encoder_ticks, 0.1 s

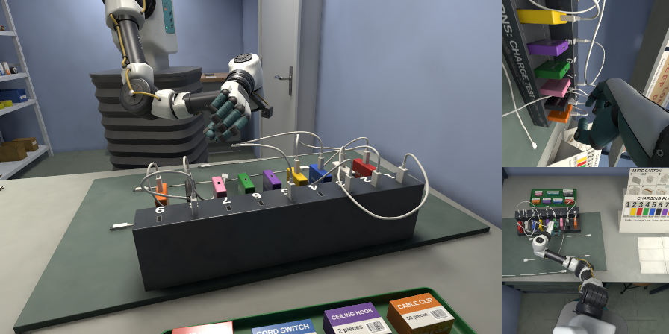R joints 14 29 84 -40 -98 24, 353 -580 175, -60 -54 -59, 59 -80 14, 12, tips 18 28 107, 18 66 108, 6 44 75, -10 40 66, -22 39 59. Torso joints 437. Base. Camera 509 -1110 347, -13 91 -39, 99 13 -2
2202,2374,3006,1591,936,2325,12,18,28,107,18,66,108,6,44,75,-10,40,66,-22,39,59,437,0,0,2048

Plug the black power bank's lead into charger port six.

2098,2444,3146,1752,974,2328,12,18,27,107,17,65,108,6,44,75,-10,40,66,-21,39,59,437,0,0,2048
